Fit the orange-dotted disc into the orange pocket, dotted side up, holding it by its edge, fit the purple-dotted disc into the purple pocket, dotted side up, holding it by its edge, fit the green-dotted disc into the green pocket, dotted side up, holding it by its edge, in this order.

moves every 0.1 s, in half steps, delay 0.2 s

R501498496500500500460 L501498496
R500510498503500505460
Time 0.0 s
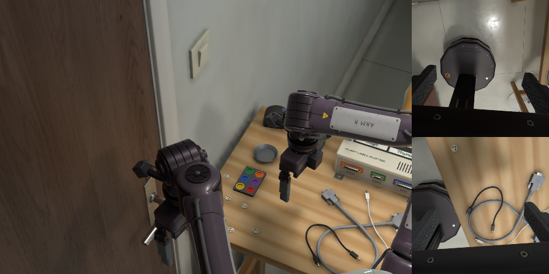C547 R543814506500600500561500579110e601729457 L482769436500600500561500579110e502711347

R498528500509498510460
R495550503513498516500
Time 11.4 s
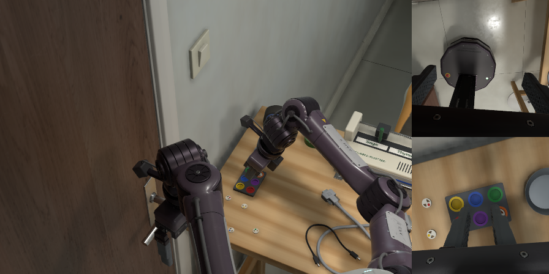C547 R515852545473594521562501579026e586800480 L482769436500600500561500579110e502711347

R438500422491514490500e461452512
R440502425491514490500e448458509
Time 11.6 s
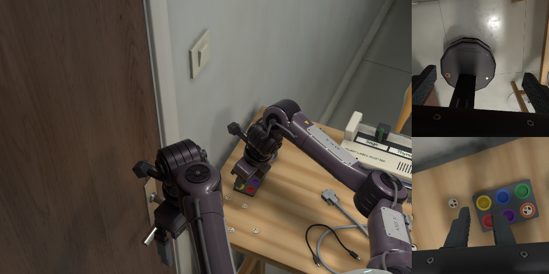C547 R508852536477596519566501575026e583795482 L482769436500600500561500579110e502711347

R443502429491514490500e444458505
R454506439491514490500e445466501
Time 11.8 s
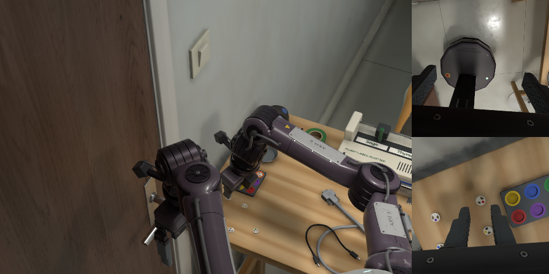C547 R501853528482597517570501571026e578790483 L482769436500600500561500579110e502711347

R466510452491512492500e447476499
R481516470493510493500e458486497
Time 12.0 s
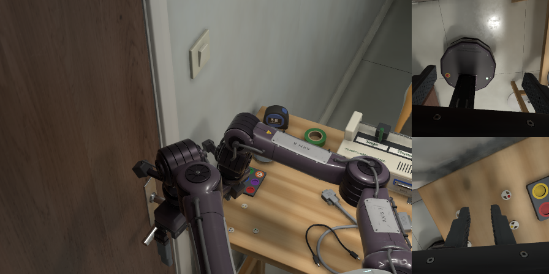C547 R496853521486598515574500567026e572786483 L482769436500600500561500579110e502711347

R494516487495508493500
R501510494496506497500
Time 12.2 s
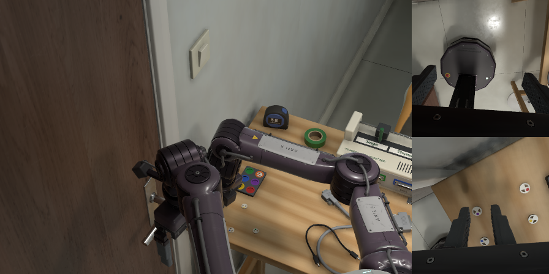C547 R493855518490599512577500564026e568784483 L482769436500600500561500579110e502711347

R503502496498502500500
hold
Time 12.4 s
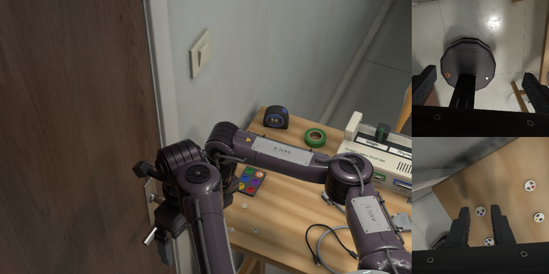C547 R493857518491599511578500562026e566784482 L482769436500600500561500579110e502711347

hold
hold
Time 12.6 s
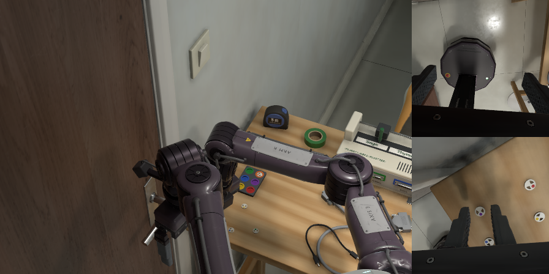C547 R493857518491599511578500562026e566784482 L482769436500600500561500579110e502711347

hold
R500500498
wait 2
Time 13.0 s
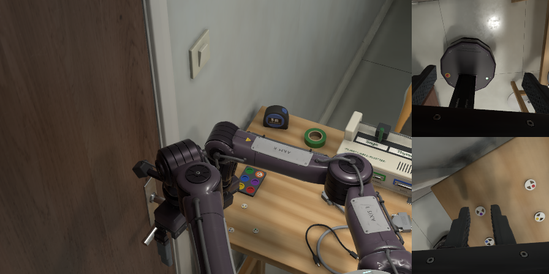C547 R493857518491599511578500562026e566784482 L482769436500600500561500579110e502711347

hold
R499506496
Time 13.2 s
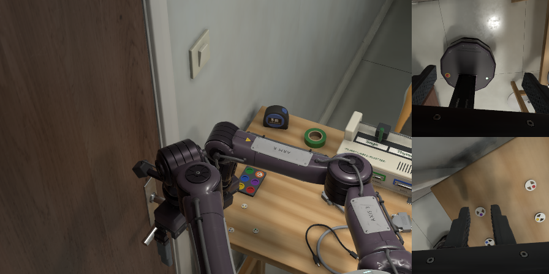C547 R493857518491599511578500562026e566784482 L482769436500600500561500579110e502711347

R499514496e492500499
R500516498e490496500
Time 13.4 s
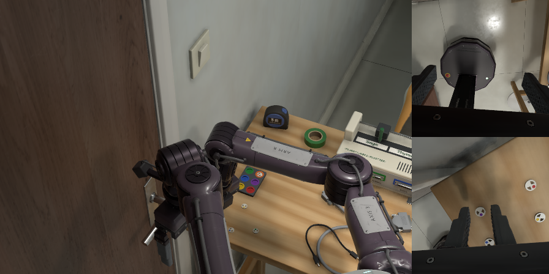C547 R493858518491599511578500562026e566784482 L482769436500600500561500579110e502711347

R500514498e494498499
R500510498e494498499
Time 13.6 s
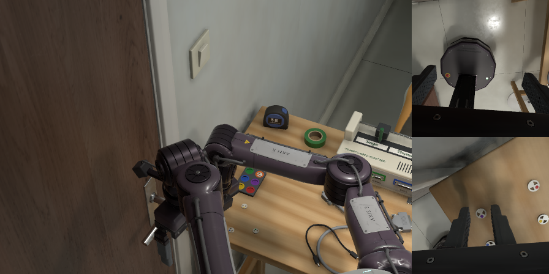C547 R493860518491599511578500562026e566784482 L482769436500600500561500579110e502711347

R500504498e494494499
R503500496
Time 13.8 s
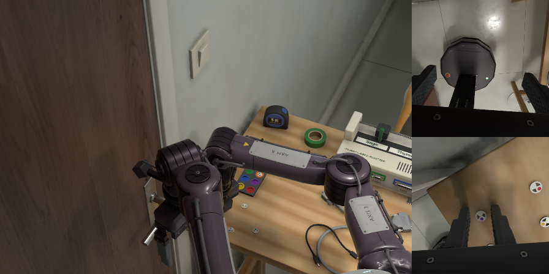C547 R493861518491599511578500562026e566783482 L482769436500600500561500579110e502711347

hold
hold
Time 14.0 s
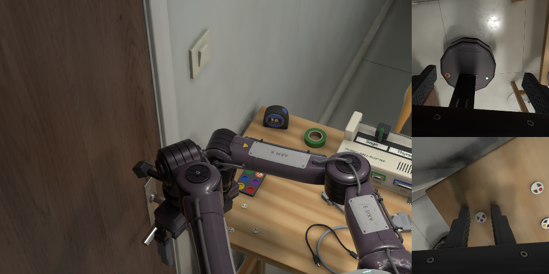C547 R493862518491599511578500562026e566783482 L482769436500600500561500579110e502711347

hold
R500498498500500500485
hold
R501498496
hold
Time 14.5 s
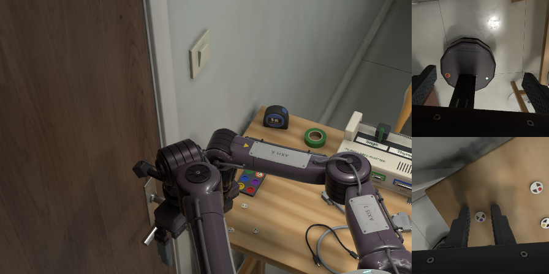C547 R493862518491599511578500562026e566783482 L482769436500600500561500579110e502711347

hold
hold
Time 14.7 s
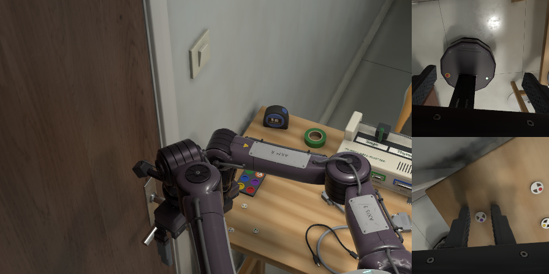C547 R493862518491599511578500562019e566783482 L482769436500600500561500579110e502711347

hold
hold
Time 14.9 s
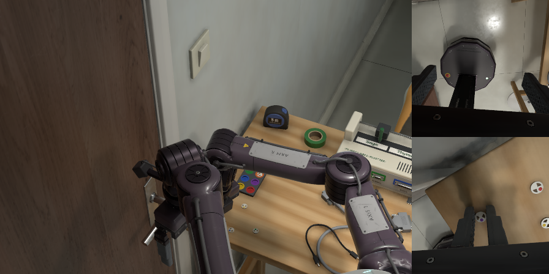C547 R493862518491599511578500562014e566783482 L482769436500600500561500579110e502711347

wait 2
R500484498502500500500e496490499
R504468503504500503500e506476503
R521458520506500503500e522464502
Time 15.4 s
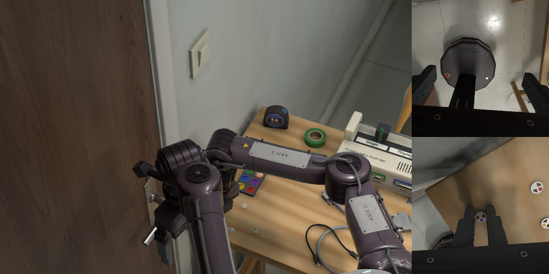C547 R493861518491599511578500562014e566782482 L482769436500600500561500579110e502711347

R542458540506500503500e532462501
R559470559505500505500e542472501
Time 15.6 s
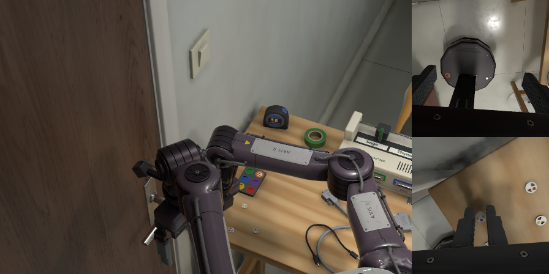C547 R495856520490599513578500562014e569778483 L482769436500600500561500579110e502711347

R569488569505500505500e542490501
R573498571505500505500
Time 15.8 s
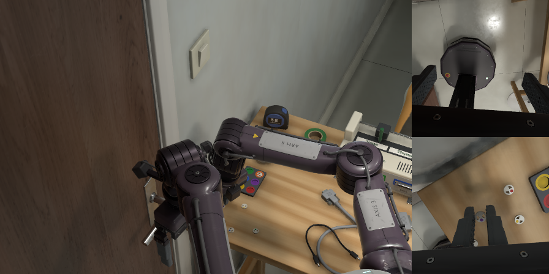C547 R501853527488598515578500562014e574775483 L482768435500600500561500579110e502711347

R569498569506500503500
R559500559506500503500
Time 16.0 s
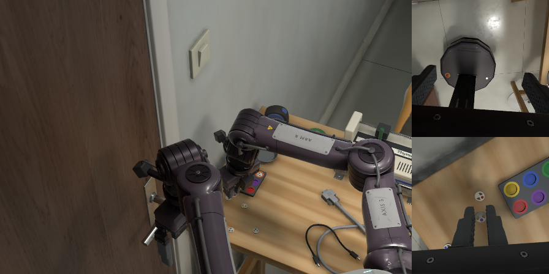C547 R509853535486598517578500562014e580775483 L482769436500600500561500579110e502711347

R549504547506500503500
R531508530506500503500
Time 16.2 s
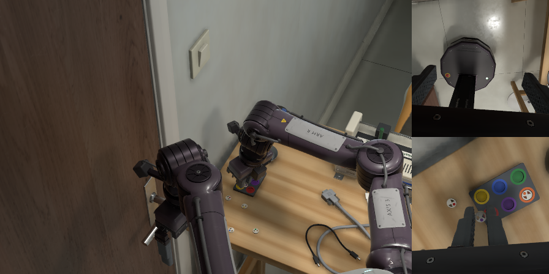C547 R516853542485597519578500562014e583775483 L482769436500600500561500579110e502711347

R514510513506500503500
R504506503
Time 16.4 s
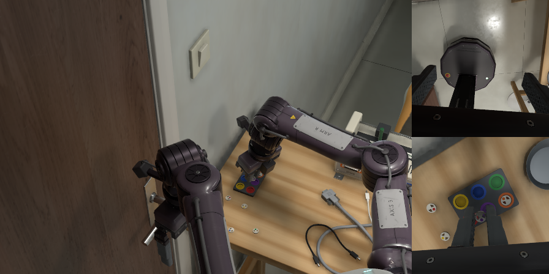C547 R520854546484597520578500562014e585776483 L482769436500600500561500579110e502711347

hold
hold
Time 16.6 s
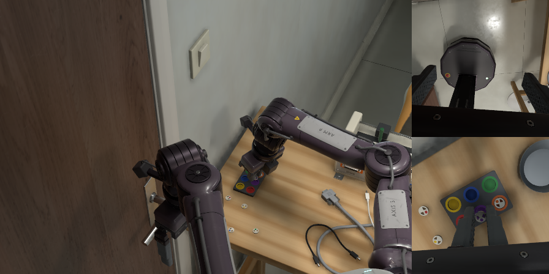C547 R520855547483596522578500562014e586777482 L482769436500600500561500579110e502711347

R499506496
R501512496
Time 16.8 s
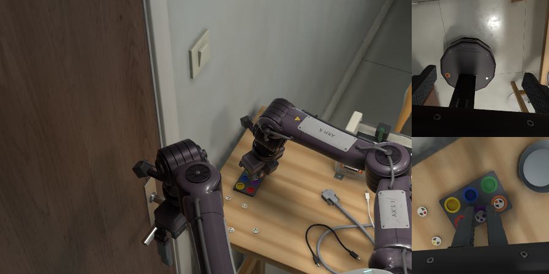C547 R520855547483596522578500562014e586777482 L482769436500600500561500579110e502711347

R500514498
R500510498
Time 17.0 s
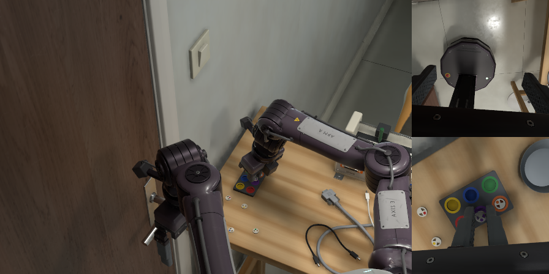C547 R520857547483596522578500562014e586777482 L482769436500600500561500579110e502711347

R501506496
R501504496
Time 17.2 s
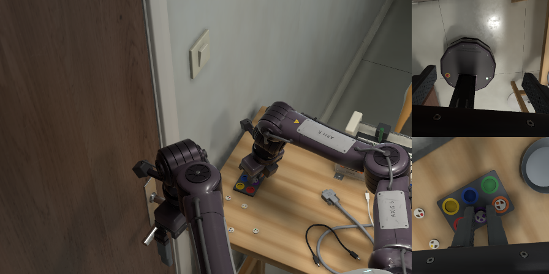C547 R520859547483596522578500562014e586778483 L482769436500600500561500579110e502711347

hold
R500500498
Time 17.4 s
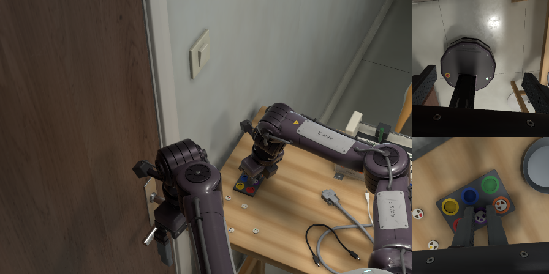C547 R520859547483596522578500562014e586778483 L482769436500600500561500579110e502711347

hold
hold
R501498496500500500504
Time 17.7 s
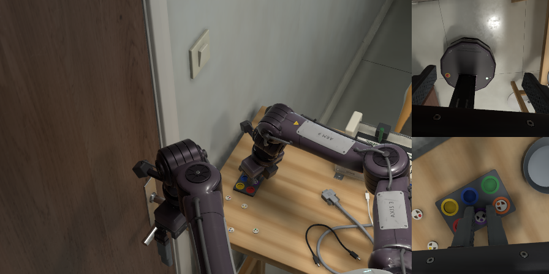C547 R520859547483596522578500562014e586778483 L482769436500600500561500579110e502711347

hold
hold
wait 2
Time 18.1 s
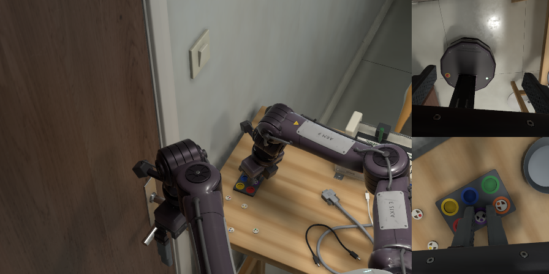C547 R520859547483596522578500562018e586778483 L482769436500600500561500579110e502711347

hold
R501486496498500500500
R502472490496500497508
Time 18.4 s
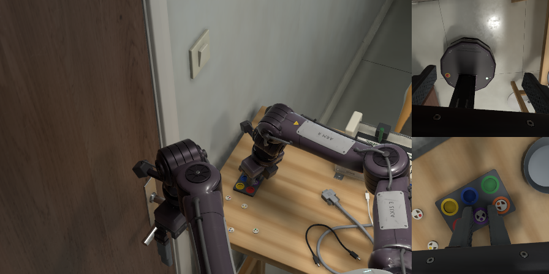C547 R520859547483596522578500562018e586778483 L482769436500600500561500579110e502711347

R499466461496500497500
R498470431496500497500e523484496
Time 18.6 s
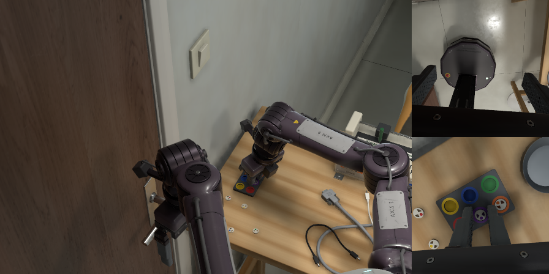C547 R520857546484597520578500562018e585777483 L482769436500600500561500579110e502711347

R497480410495502495500
R495490398495502495500
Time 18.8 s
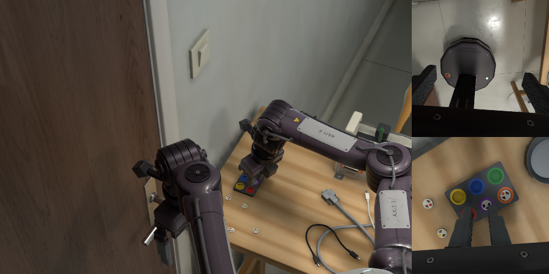C547 R520854539485597519578500562026e589776482 L482769436500600500561500579110e502711347

R495498396495500495500
R496502402493500495500
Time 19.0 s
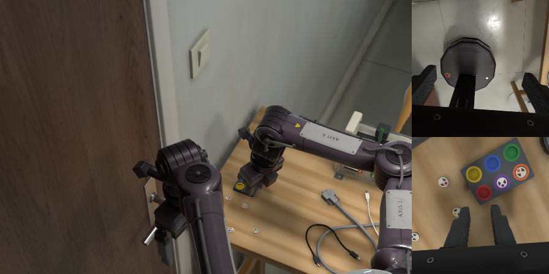C547 R519853528487598517579500562026e592775481 L482768435500600500561500579110e502711347

R496508414493500495500
R497512433494500497500
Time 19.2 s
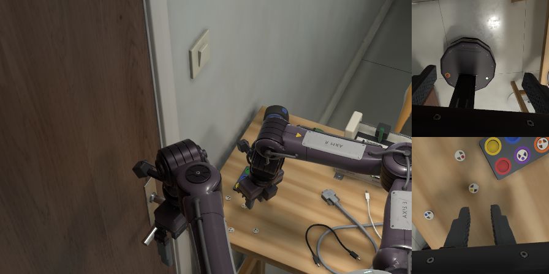C547 R519853517489598515579500562026e594776481 L482769436500600500561500579110e502711347

R499516459494500497500
R501516482494500497500
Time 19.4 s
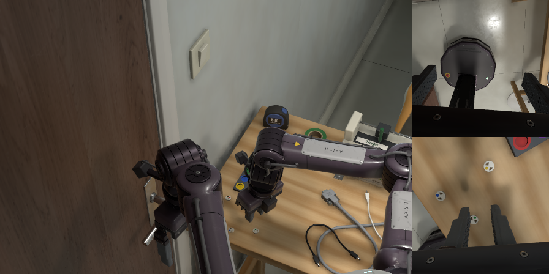C547 R518854510490599513579500562026e595776481 L482769436500600500561500579110e502711347

R501510492
hold
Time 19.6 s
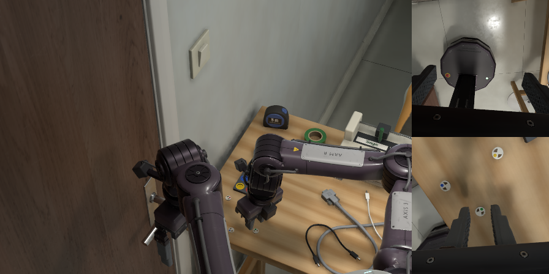C547 R518856508491599511579500562026e594777481 L482769436500600500561500579110e502711347

R500498498
hold
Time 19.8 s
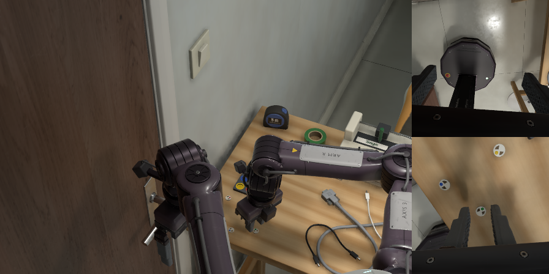C547 R519857508491599511579500562026e594777481 L482769436500600500561500579110e502711347

R500500498
R500506498
R500514498
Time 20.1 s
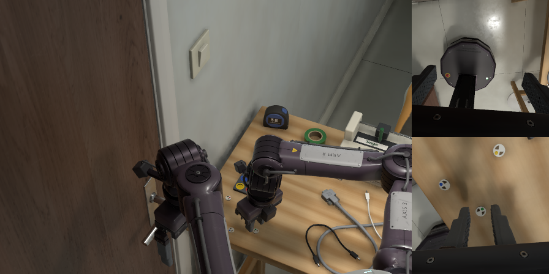C547 R518857508491599511579500562026e594777481 L482769436500600500561500579110e502711347

R500516498
R500514498
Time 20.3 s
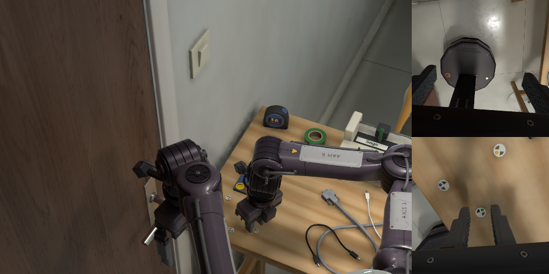C547 R518859508491599511579500562026e594778481 L482769436500600500561500579110e502711347

R500510498
R501506496
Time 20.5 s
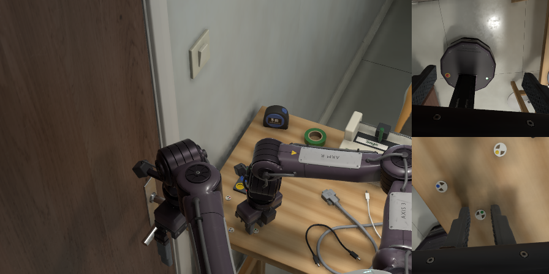C547 R518861508491599511579500562026e594778481 L482769436500600500561500579110e502711347

hold
hold
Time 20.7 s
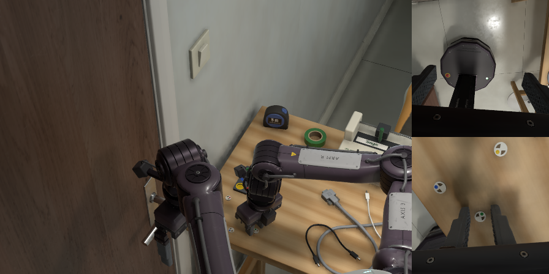C547 R518862508491599511579500562026e594778481 L482769436500600500561500579110e502711347

hold
R500496498500500500485
hold
R498498498
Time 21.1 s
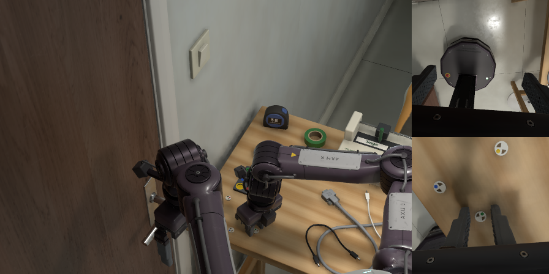C547 R519862508491599511579500562026e594778481 L482769436500600500561500579110e502711347

hold
hold
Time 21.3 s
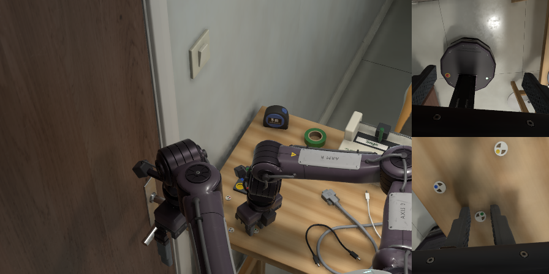C547 R518862508491599511579500562015e593778481 L482769436500600500561500579110e502711347

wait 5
R500484498502500500500
R500470502504500503500
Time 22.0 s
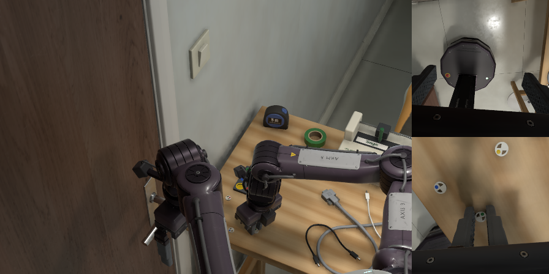C547 R518862508491599511579500562014e593778481 L482769436500600500561500579110e502711347

R500460524504500503500
R501458553504500503500e487486502
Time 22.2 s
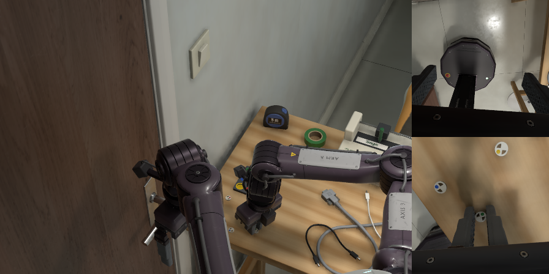C547 R518860508491599512579500562014e594778481 L482769436500600500561500579110e502711347

R497470579506500503500e477484504
R496488595506500503500
